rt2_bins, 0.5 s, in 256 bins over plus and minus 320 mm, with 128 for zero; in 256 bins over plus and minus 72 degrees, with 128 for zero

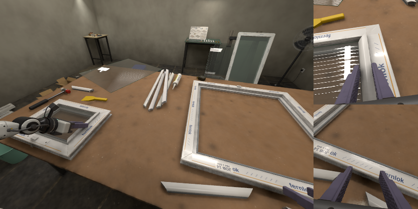R 406 -369 126, 69 18 -71, 25 -97 0, 64. L 478 572 59, 70 -1 -71, -1 -100 1, 29. Base. Head 17 38. Camera 152 26 573, 76 23 -61, 30 -96 0

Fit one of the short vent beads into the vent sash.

0 128 128 128 128 128 128 128 128 128 130 128 128 128 168 128 128 128 128 128
